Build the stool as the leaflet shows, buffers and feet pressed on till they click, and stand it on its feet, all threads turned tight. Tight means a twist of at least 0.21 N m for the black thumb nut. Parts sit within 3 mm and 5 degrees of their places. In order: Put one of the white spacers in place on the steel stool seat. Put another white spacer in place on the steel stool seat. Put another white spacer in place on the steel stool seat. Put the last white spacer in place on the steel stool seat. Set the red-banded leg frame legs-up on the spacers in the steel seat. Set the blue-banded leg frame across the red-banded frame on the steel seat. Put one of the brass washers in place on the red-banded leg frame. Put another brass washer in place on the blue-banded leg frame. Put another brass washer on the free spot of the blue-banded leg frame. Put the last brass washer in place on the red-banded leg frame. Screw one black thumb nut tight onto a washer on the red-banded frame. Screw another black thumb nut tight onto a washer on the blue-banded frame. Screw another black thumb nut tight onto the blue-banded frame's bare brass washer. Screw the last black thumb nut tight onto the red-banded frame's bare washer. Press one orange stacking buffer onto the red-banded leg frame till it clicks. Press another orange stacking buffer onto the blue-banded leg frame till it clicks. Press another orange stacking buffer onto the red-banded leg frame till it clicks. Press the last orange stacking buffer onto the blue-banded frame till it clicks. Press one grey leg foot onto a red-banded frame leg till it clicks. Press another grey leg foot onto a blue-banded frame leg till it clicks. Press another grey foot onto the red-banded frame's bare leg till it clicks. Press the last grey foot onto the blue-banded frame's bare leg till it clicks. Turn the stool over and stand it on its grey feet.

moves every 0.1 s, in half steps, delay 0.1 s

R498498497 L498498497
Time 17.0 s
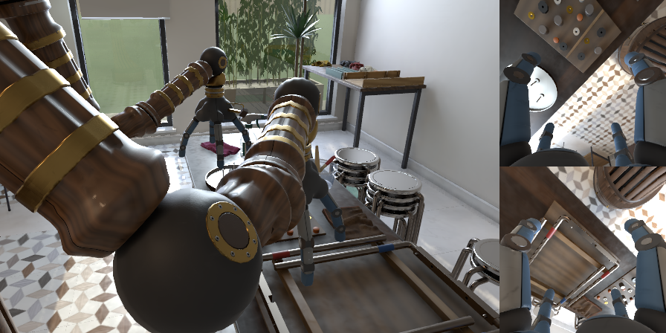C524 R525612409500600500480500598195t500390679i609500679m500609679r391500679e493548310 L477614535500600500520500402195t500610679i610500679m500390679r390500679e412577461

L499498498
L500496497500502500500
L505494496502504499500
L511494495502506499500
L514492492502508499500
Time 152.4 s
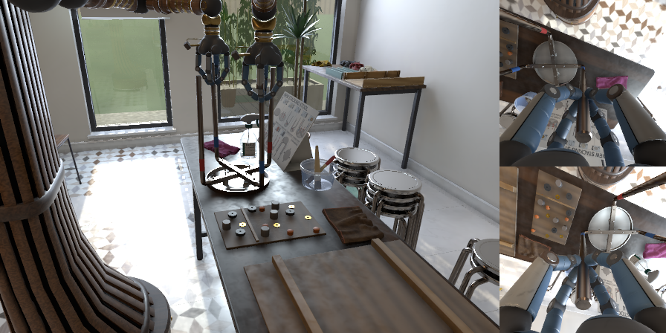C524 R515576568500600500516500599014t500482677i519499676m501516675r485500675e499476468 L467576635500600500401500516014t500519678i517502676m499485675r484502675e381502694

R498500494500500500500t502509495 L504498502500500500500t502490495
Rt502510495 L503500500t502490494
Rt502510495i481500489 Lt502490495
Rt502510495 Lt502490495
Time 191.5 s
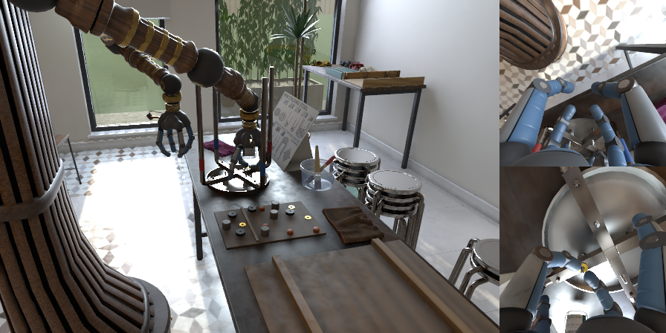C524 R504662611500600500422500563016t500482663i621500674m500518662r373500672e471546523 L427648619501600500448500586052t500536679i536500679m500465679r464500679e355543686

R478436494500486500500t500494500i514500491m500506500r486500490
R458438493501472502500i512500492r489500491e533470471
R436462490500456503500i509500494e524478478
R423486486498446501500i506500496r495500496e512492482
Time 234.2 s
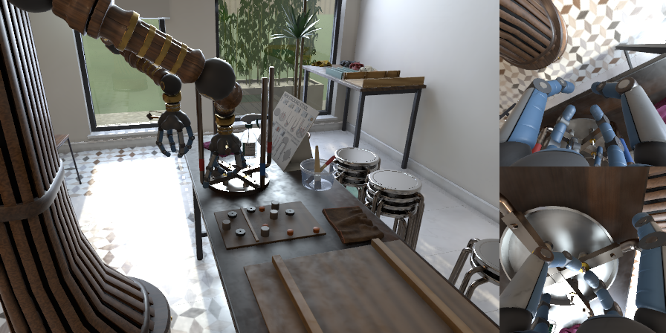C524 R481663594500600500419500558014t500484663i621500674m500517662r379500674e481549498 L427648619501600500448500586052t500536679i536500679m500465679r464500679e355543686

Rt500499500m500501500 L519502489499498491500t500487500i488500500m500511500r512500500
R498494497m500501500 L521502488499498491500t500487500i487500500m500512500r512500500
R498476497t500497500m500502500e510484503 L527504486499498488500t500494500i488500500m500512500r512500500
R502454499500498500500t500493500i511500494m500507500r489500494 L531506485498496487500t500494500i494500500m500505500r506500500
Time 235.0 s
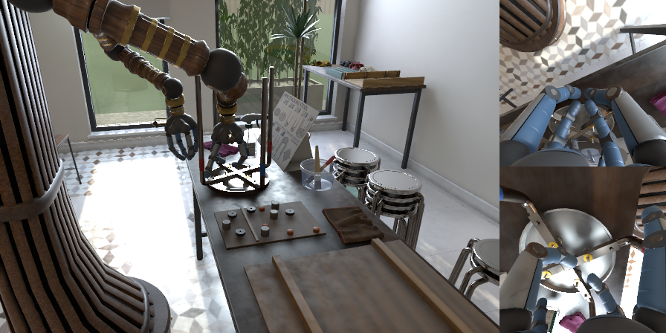C524 R485650593501600500416500554037t500471663i635500666m500528662r366500666e485542495 L440651614516599498446511583013t500516678i516500678m500483677r484500677e354551682

R527502434500492500500e514492448 L536518484497496485500t500503502
R475500414501510502500r496500497e512504420 L534520483497496485500t500501500
R459498402500516500500r498500498e508508408 L533522484497496485500i501500500
R466498399500514500500i501500499e503506409 L530522483497498485500
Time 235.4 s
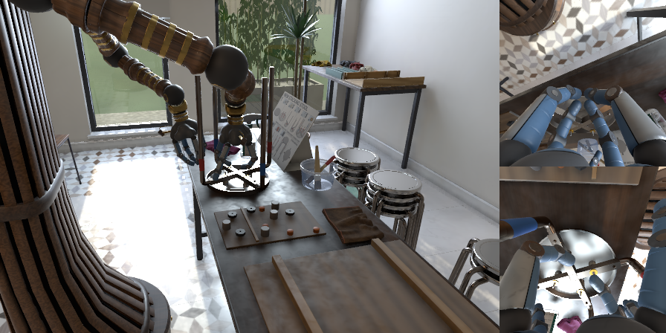C524 R489649577500600501413500550044t500468663i645500658m500531663r356500659e489540477 L450656610528596496445520581015t500517679i517500679m500482679r483500679e353559676

R475500397498508501500e501500408 L528522487498498487500
R486500394r499500499e498494408 L525522490499498488500
R496500395498496501500e498486408 L514522492
R504496396498490501500e497476411 L502522496
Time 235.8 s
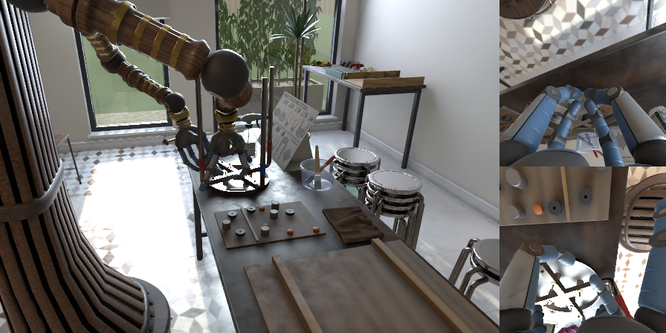C524 R485649557500600501416500554044t500468663i646500658m500531663r355500658e489540460 L456660608536593495445526580015t500518679i518500679m500482679r483500679e352563673

R511494399498480501500e498468418 L498520497499500498500
R521490406498472501500e497462428 L499516498
R522492428498472501500e500464448 L499514498
R518494450498478501500e501470467 L499510498
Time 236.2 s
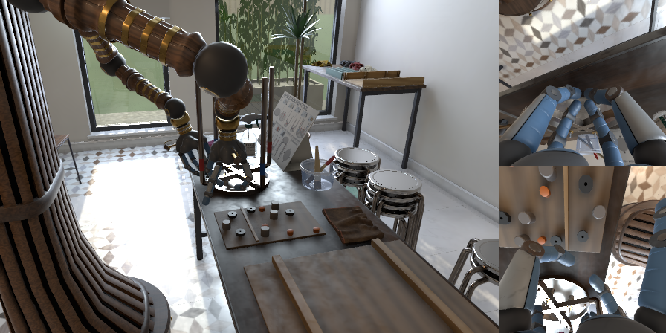C524 R488648535500600501409500541044t500468663i646500658m500531663r354500657e489533440 L456665608537593494446527580015t500518679i518500679m500482679r483500679e352565671

R510496473e502482486 L497506500
R501498492500498500500e500496497 L497506500m501500500
hold
hold
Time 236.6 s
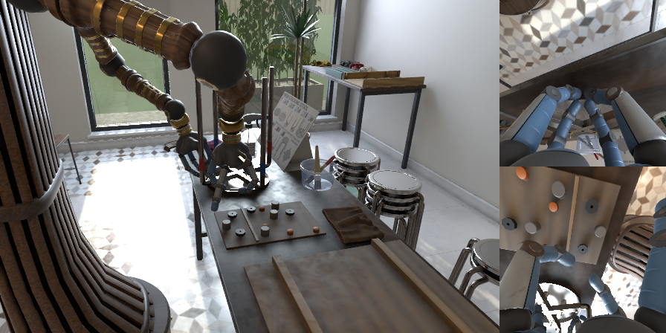C524 R490647528500600501405500532044t500468663i646500657m500531663r354500657e489529435 L457666608538592494446527580016t500518679i518500679m499482679r483500679e352566671

Lr498500501
hold
R500500500
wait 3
Rt500497503i499500502m500504503r502500502
Rt500481513i490500508m500520513r510500508 Lr498500501
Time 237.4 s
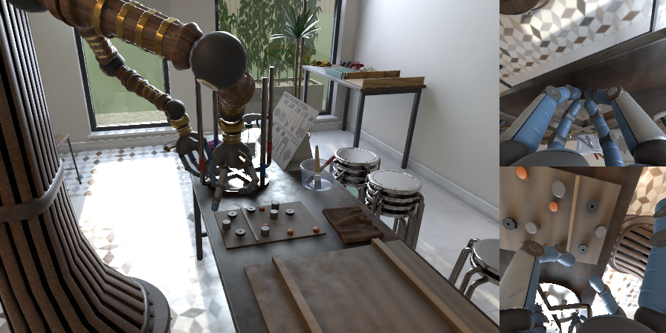C524 R491648528500600500405500532044t500468663i646500657m500531663r354500657e489529436 L457666607538592494446527580016t500518679i518500679m500482679r483500678e352566671

Rt500456519i477500516m500548519r523500516 Lm502501501
Rt500441513i469500518m500563513r530500518 Lr497500502
Rt500446502i477500511m500555502r526500513
R500498500t500466496i487500504m500533496
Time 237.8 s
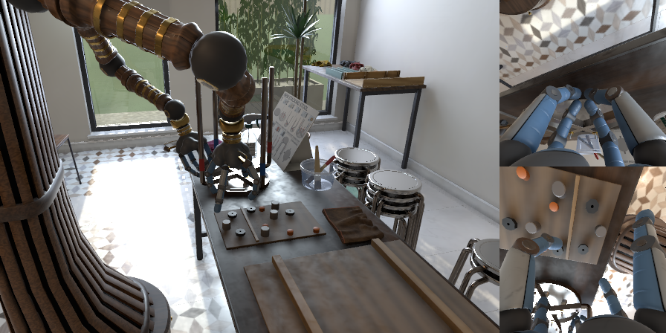C524 R491648528500600500405500532154t500414683i617500677m500587683r380500675e489529436 L457666607538592494446527579015t500518679i518500679m499483679r483501679e352566671

Rr506500502
hold
Rt500499500 Lm503499500
Rt500514500i495500499m500496499r506500500 Lr497499501
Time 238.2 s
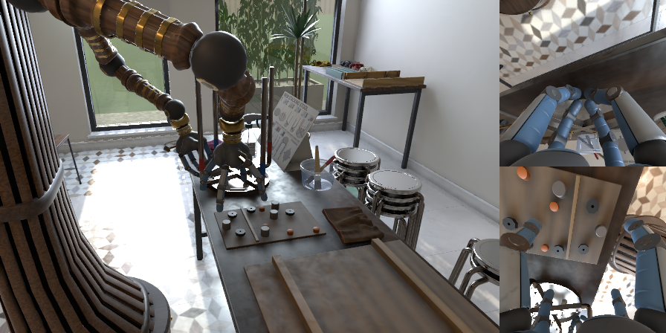C524 R491647529500600500405500532195t500390679i610500679m500609679r390500679e489529436 L457666607538592494446527579015t500518679i518500679m499483679r483501679e352566671

R497498500t500515500i489500500m500490500r511500500
Ri489500500m500489500r512500500 Lr497499502
Rt500505500i488500500m500489500r512500500
Rt500504500i489500500m500489500r512500500
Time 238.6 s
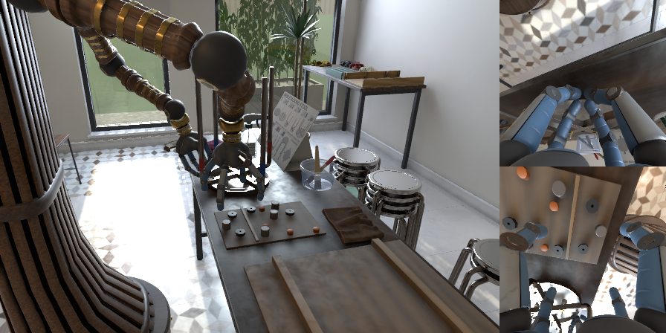C524 R491647529500600500405500532174t500405679i598500679m500598679r402500679e489529436 L457666607538592494446527579015t500518679i518500679m499482679r483500678e352566671

Rt500504500i489500500m500489500r512500500 Lr496499502
R499498498t500505500i489500500m500489500r512500500 Lm503500500
R499500498t500506500i489500500m500489500r512500500
Rt500507500i489500500m500489500r512500500
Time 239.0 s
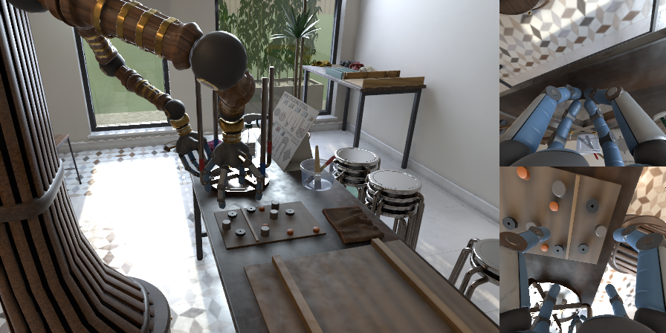C524 R491647529500600500405500532156t500410679i585500679m500586679r416500679e489529436 L457666608538592494446527579015t500518679i518500679m500482679r483500679e352566671

R499500498500502500500t500508500i489500500m500489500r512500500
R499500498500504500500t500509500i488500500m500489500r512500500 Lr495499502
R499502498500506500500t500509500i488500500m500489500r512500500
R499504498500508500500t500509500i488500500m500488500r512500500
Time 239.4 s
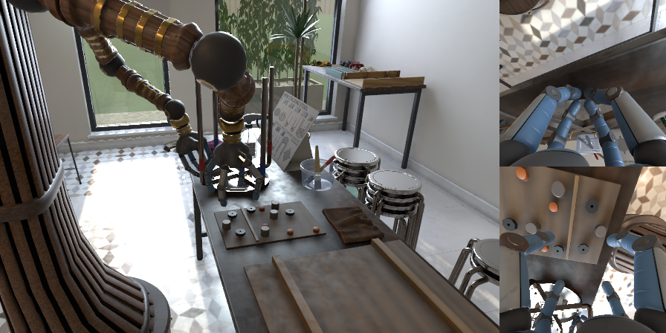C524 R491648528500600500406500534129t500422679i570500679m500571679r432500679e488530436 L457666607538592494446527579016t500518679i518500679m500482679r483500678e352566671

R499504498500508500500t500509500i488500500m500488500r512500500 Lm504500500
R497504500500508500500t500511500i488500500m500488500r512500500 Lr495499503
R497506500500510500500t500512500i488500500m500487500r512500500
R499508498500510500500t500512500i487500500m500487500r512500500
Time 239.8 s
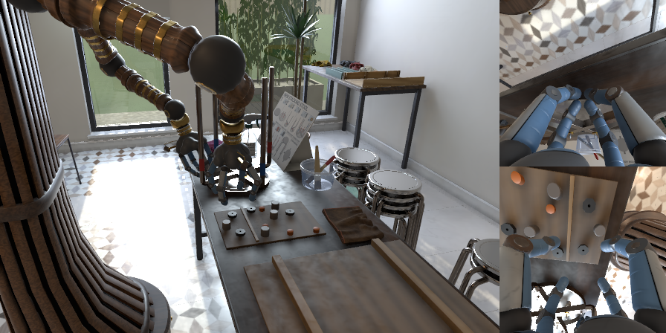C524 R490649529500600500408500540102t500435679i555500679m500556679r447500679e488532435 L457666607538592494446527579016t500518679i518500679m500482679r483500678e352566671

R499510498500510500500t500512500i487500500m500487500r512500500 L497506500501500502500
R499510498500510500500t500513500i487500500m500487500r512500500 L499506498m501500501
R499512498500512500500t500513500i487500500m500487500r512500500
R500514500500510500500t500513500i494500500m500494500r506500500 Lm500500501
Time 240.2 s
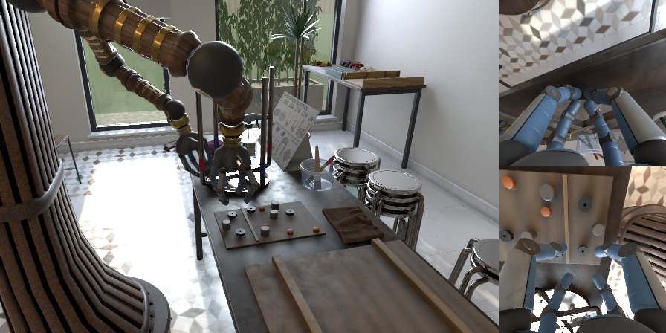C524 R490651528500600500412500547070t500451679i540500679m500540679r461500679e486534435 L457666608538592495446527580015t500518679i518500679m503483679r483500679e352566671

R500514500499510498500t500513499i494500499m500493499r505500499 Lm499499501r495500503
R499512498499508498500t500504499i493500498m500493498r506500498
R499510498502508499500t500515492i473500487m500472487r526500487 Lm499498501
R499510498502508499500t500503500i499500500m500499500r500500501 Lm498498501
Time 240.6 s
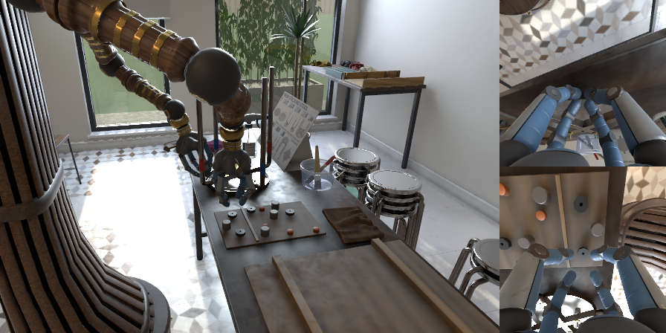C524 R491654529500600500415500553049t500464678i532500679m500533679r468500678e486537436 L456666607538593495446527580014t500518679i518500679m502483679r482500679e352566671

R499510498500506500500i507500503
R499510498500504500500t500496504 Lm497498501r495500503
R500508500500504500500t500506497i492500496m500492496r509500495
R497504500t500501501i502500501m500502501r499500500
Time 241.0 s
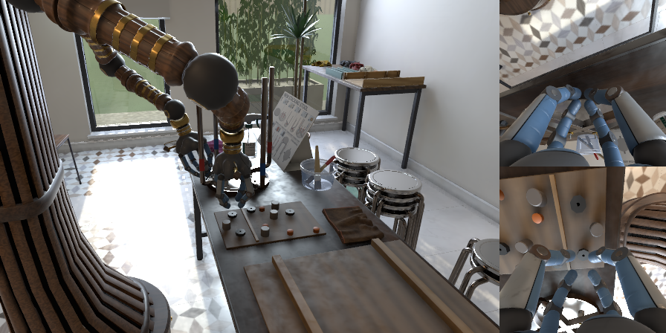C524 R491657528500600500418500557043t500467678i530500678m500530678r470500679e485539436 L456666607538593495446527580014t500518679i518500679m502483679r482500679e352566671

R497500500 Lm498497500
Rr493500503
hold
Lm500500501
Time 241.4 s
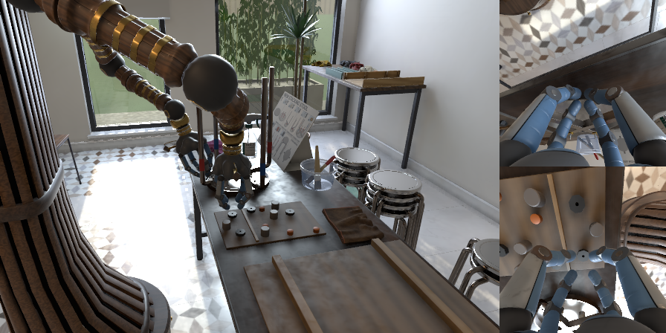C524 R491657528500600500419500558043t500468679i531500679m500531679r470500678e484540436 L456666608538593495446527580016t500518679i518500679m499481679r483500679e352566671

R499508498 Lm501501500r494501503
R499524498 Lm501502500
R497536500
R499538498 Lr493500502
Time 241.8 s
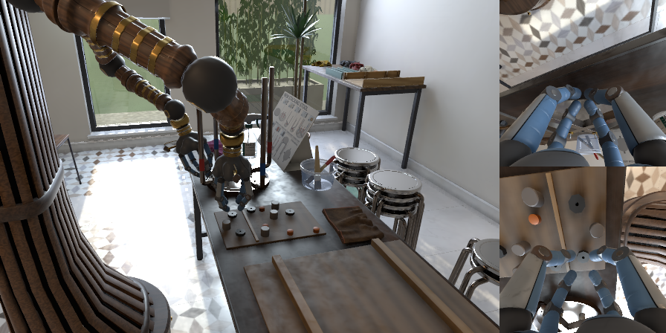C524 R490660528500600500419500558044t500468679i531500679m500531679r469500679e484541436 L457666607538592495446527580017t500518679i518500679m499481679r483500679e352566671

R500530500 Lm502502499
R499522498
R499514498
Lr494499503
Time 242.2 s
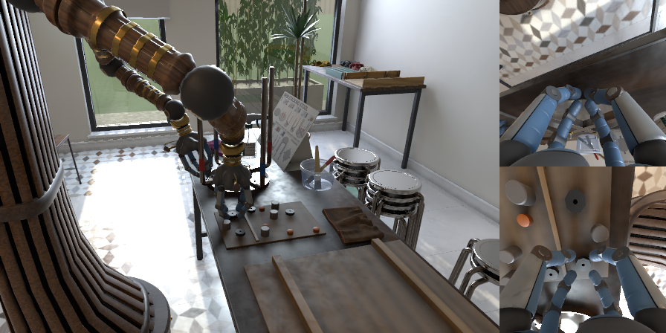C524 R490667528500600500419500558044t500468679i531500679m500531679r469500679e482546438 L457666607538592494446527579016t500518679i518500679m499482679r482501678e352566671

Lm503501500
hold
Lm504502500r495499504
Rt500506500i495500500m500495500r505500500
R499498498t500512500i489500500m500489500r510500500
Rt500503499i496500499m500496499r504500499 Lm504502499r494499503
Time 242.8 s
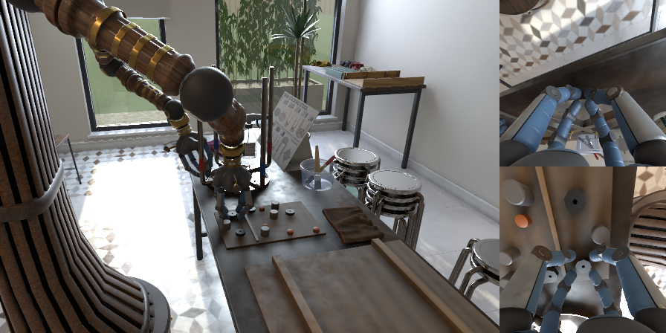C524 R491668528500600500419500558042t500469679i531500679m500531679r469500679e482546438 L457666607538592494446527579016t500518679i518500679m499482679r482500679e352566671

Rt500508496i488500495m500488495r511500495
Rt500513493i482500490m500481490r518500491
Rt500516492i478500488m500478488r522500489
Rt500514493i479500489
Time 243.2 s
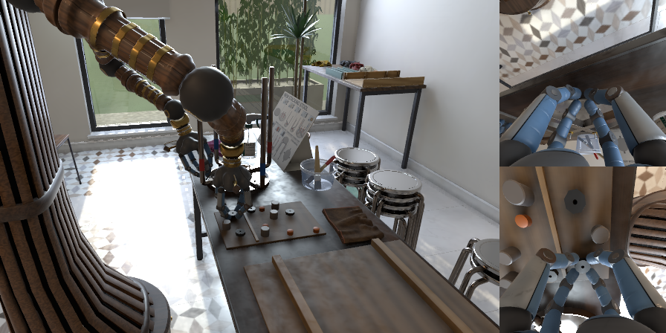C524 R491668528500600500419500558026t500477678i523500678m499523678r477499677e482546438 L457666607538592494446527579015t500518679i518500679m500483679r483500679e352566671

Rt500509496i486499493m502485493r515502493 Lr493499503
Ri487498494m503486493r514502493
R498494501 Lm499500500
R498484501e507488503 Lm499499500
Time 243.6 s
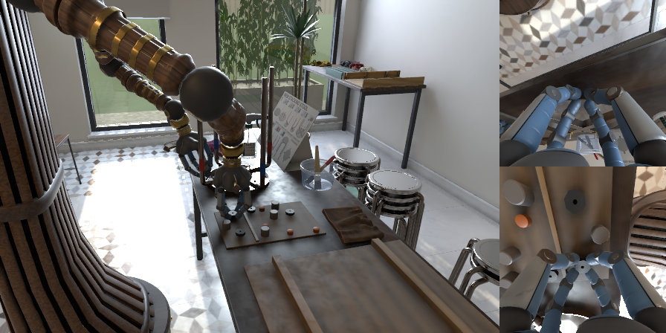C524 R490668528500600500419500558026t500477678i522500678m499523678r477499678e482546438 L456666608538593495446527580014t500518679i518500679m503484678r482499679e352566671

R499472498e510480497 Lm498499500
R500458497
R493446510500496500500
R484436536500486500500t500510495i485499493m502485493r516502492 Lm499499501r494500504
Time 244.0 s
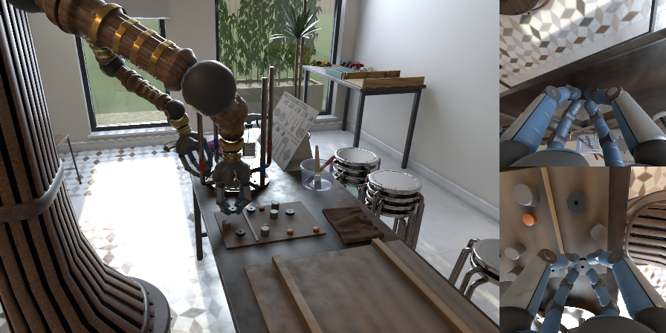C524 R490662529500600500418500558026t500477678i523500678m499523678r477499678e484542437 L456666608538593495446527580014t500518679i518500679m501483678r482499679e352566671

R477444564500478500500t500512494i483499491m502483491r518503491
R476466586498476501500t500513493i481499489m502481490r520503489 Lr494500504
R479482601498480501500t500512493i482499490m502482490r518502490e521498598
R490492606500488500500t500509495i486499493m502486493r514502493e515504603 Lr494501503
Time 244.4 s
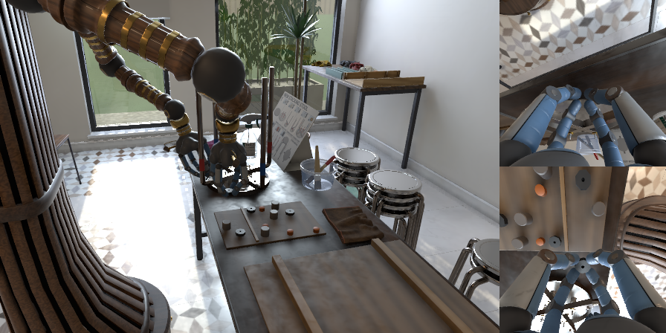C524 R486650544500600500410500544025t500478678i522500678m500523678r478500678e490537453 L456666607538593495446526580015t500518679i518500679m500483679r482499679e352566671

R498496607500492500500e508508603 Lm499499500
R504498605503490500500i485499492m502484492r515502492e502508602
R506498601502478499500t500510494i484499491m502483491r516502491
R506498597502462499500t500512494i482499490m502481490r519502490
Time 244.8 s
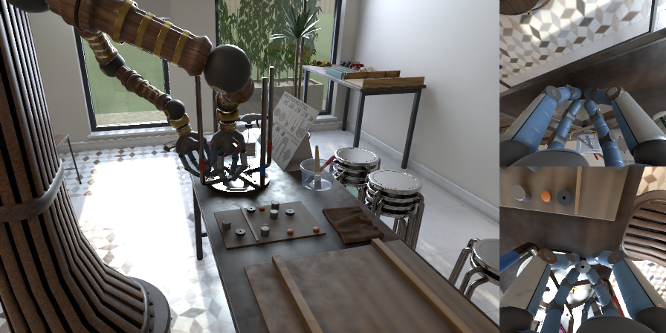C524 R485649566499600500407500538026t500478678i523500678m500523678r477500678e491538470 L457666608538593495446527580015t500518679i518500679m500482679r483499679e352566671

R505498590502450499500t500513493i480499489m502479489r521502489 Lr493501503
R507498574502446499500
R508498563503444500500e492486567 Lr493502503
R514496557503442500500e491484563
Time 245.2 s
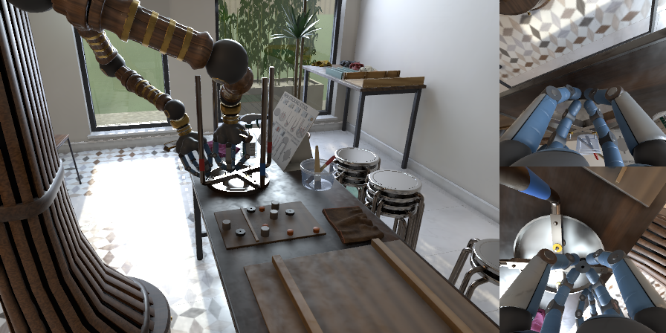C524 R487650586500600499400500503025t500478678i522500678m500523678r478500678e489537491 L456666608538592495446527580015t500518679i518500679m500482679r482499679e352566671

R521492556502442499500e486488559
R531490557502444499500e483490562
R545490556502444499500e480490564
R561488557502446499500e473496569
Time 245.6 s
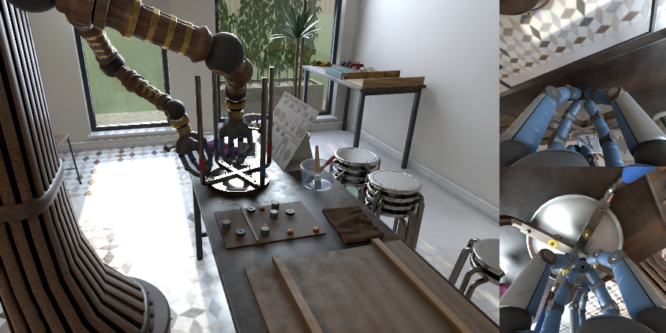C524 R492648599499600499409499459025t500478678i522500678m500523678r478500678e486534506 L456666607538593495446527580015t500518679i518500679m500482678r482500679e352566671

R559496548502454499500e470502564
R542512531502468499500e469510552
R523518515503482498500 Lm501499501
R508512504503492498500 Lr493503504
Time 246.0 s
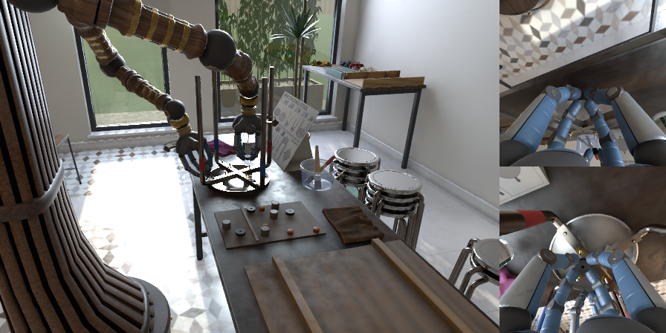C524 R504649611499600499429499430025t500478678i522500678m500523678r478500678e479534521 L457666608538593495446527580015t500518679i518500679m500482678r482499679e352566671

hold
hold
hold
hold
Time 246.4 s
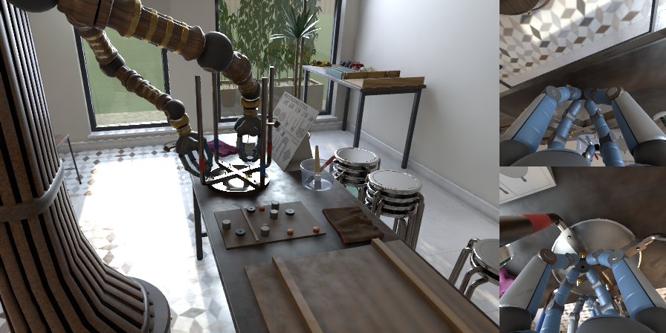C524 R505650611499600500430500428025t500478678i522500678m500523678r478500678e479535520 L456666607538592495446527580015t500518679i518500679m500483679r482500679e352566671

R499508498
R499516496
R498518497 Lm500498501
R499514498
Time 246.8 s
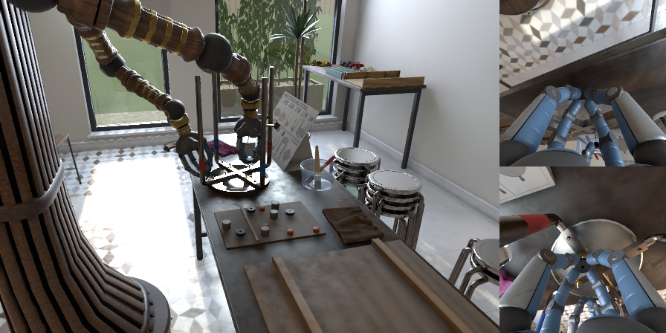C524 R505653611500600500430500428025t500478678i522500678m500523678r478500678e477537521 L456666607538592495446527580015t500518679i518500679m500482679r482500679e352566671

R498512497
R499512496
R498514497 Lr494502503
R499518498i480498490r521503488
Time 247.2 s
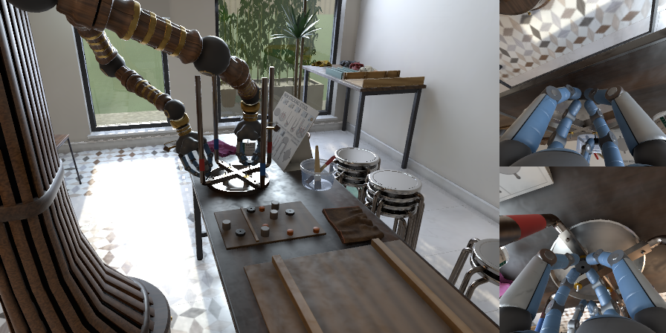C524 R505655611500600500430500428025t500478678i522500678m500523678r478500678e476538522 L456666607538592495446527580015t500518679i518500679m500482679r482500679e352566671

hold
R499500498t500510495i483498491m502483490r517502490
Rt500511495i481497490m502480489r519501490
Rt500512494i480498489m501480488r520501489
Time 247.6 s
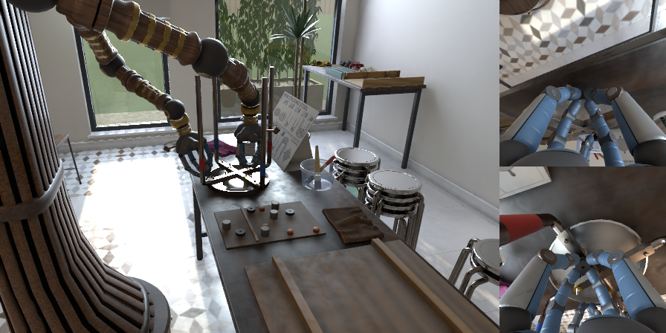C524 R504657611499600500430500428024t500478677i522500678m500522678r479501677e475539523 L456666607538592495446527580016t500518679i518500679m500482679r482500679e352566671

hold
R500500500500504500500 Lm500499500
R500500500500510500500
R499500498500518500500 Lr494502502
